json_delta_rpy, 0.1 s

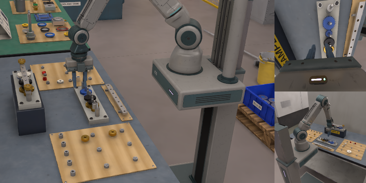R 525 -54 99, -1 0 -100, -100 -5 1, 33. Base. Camera 768 1485 870, -28 -84 -46, -96 29 5

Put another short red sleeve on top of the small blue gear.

{"arm": {"position": {"x": 10.0, "y": -20.8, "z": -0.3}}}
